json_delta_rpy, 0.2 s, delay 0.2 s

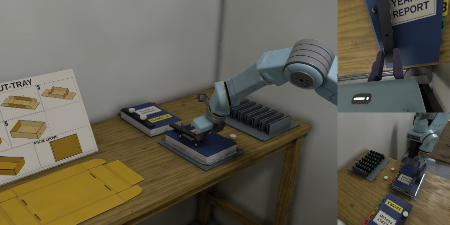R 683 192 888, 43 0 -90, -1 -100 -1, 21. Base. Camera -179 1120 1531, 68 -60 -41, -65 -76 3

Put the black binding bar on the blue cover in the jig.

{"arm": {"position": {"x": -7.0, "y": 9.5, "z": -1.5}, "grip": 0.00}}
